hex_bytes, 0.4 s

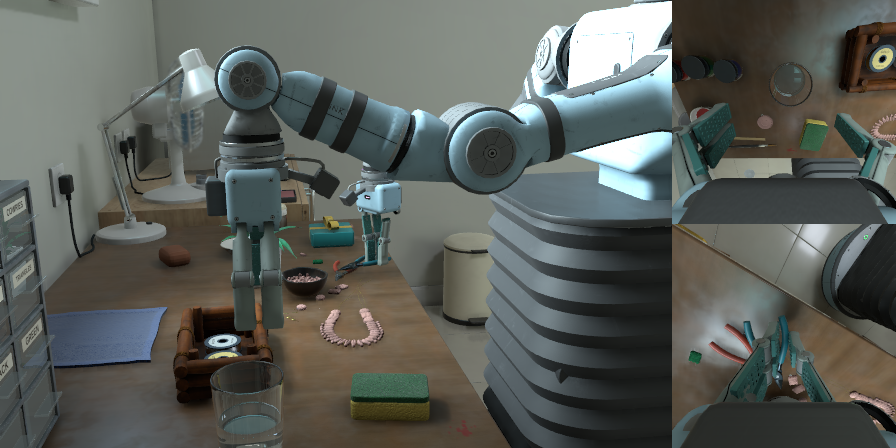R 76 387 1310, 1 100 0, 56 -1 -83, 11. L -85 251 678, 0 100 0, -10 0 100, 120. Camera 430, -1 24 97, 100 2 0

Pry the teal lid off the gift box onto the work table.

74053D80381E7FD2D4EF6800800800800800800000
